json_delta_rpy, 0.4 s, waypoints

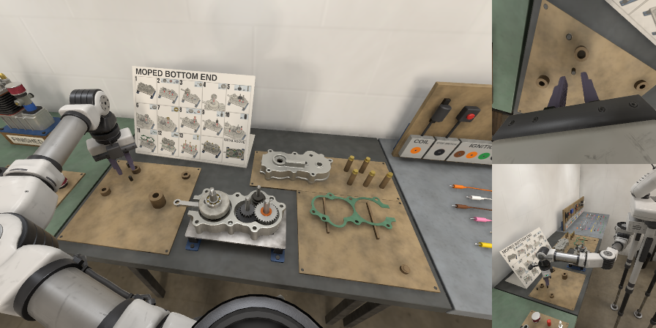R 685 439 884, -1 0 -100, 63 -77 -1, 27. Base. Camera 251 10 1388, 70 8 -71, 12 -99 0

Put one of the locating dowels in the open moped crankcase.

{"arm": {"position": {"x": -1.1, "y": 0.1, "z": -34.1}, "rotation": {"roll": 0.1, "pitch": 0.0, "yaw": 0.1}}}
